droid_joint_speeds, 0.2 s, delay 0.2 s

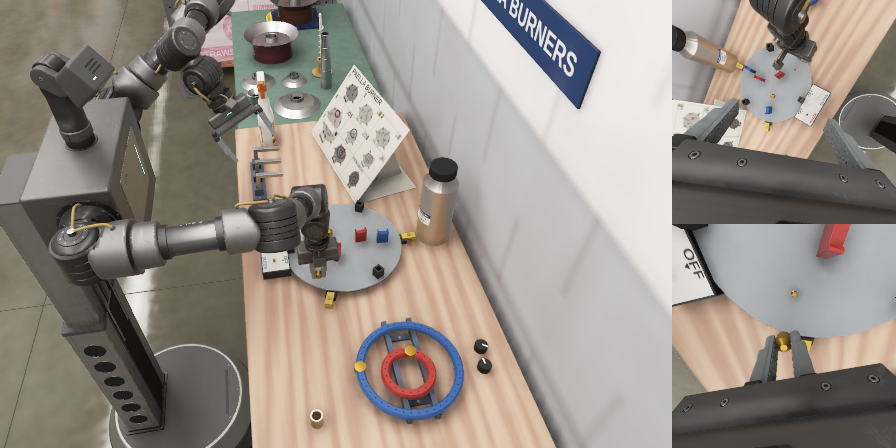R joints 93 3 -122 79 -59 9 -103, 552 -71 973, 0 0 -100, 100 2 0, 18. L joints 127 23 -80 138 -81 10 -47, 419 89 1328, 45 -22 -87, -88 -25 -40, 110. Torso joints 879. Base. Camera 459 -1024 2138, 11 70 -71, 99 -16 -1

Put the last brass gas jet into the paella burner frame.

[-0.07, -0.20, -0.13, -0.34, 0.11, 0.15, -0.41, 0.99, 0.00, -0.01, 0.00, 0.00, 0.00, 0.00, 0.00, 0.00, 0.000, 0.000, 0.000, 0.00]
